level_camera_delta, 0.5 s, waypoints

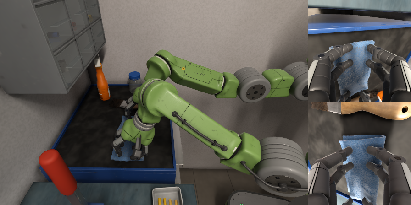R -78 459 507, -40 92 8, 92 40 -2, 26, tips 18 -21 147, 18 21 147, -18 22 147, -18 -21 146. L -93 460 342, -40 91 9, -92 -40 1, 26, tips 18 21 147, 18 -21 147, -18 -21 146, -18 21 147. Camera 502, -1 61 79, 100 1 0

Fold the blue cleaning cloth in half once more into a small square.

R464490501499500500499t500499500i500500500m500500500r500499500 L465491502500500500499t500500500i500500500m500500500r500500500
